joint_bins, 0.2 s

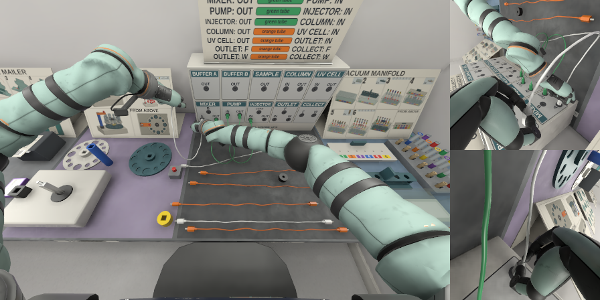R joints 78 11 -79 56 21 -32 -9, 658 111 924, 94 -9 -33, 0 97 -26, 2, tips 16 28 90, 16 47 89, 5 38 54. L joints 69 65 -45 112 94 -74 -28, 544 169 1100, 71 18 -68, 1 97 26, 4, tips 16 -27 91, 15 -48 92, 5 -38 52. Torso joints 269. Base. Head 0 46. Camera 119 2 1391, 62 0 -78, 0 -100 0

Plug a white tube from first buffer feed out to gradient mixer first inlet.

129 127 127 124 129 131 127 0 128 129 128 128 127 127 128 128 128 128 128 128 128 128 128 128 0 128 128 128 128 128 128 128 128 128 128 128 128 128 128 128
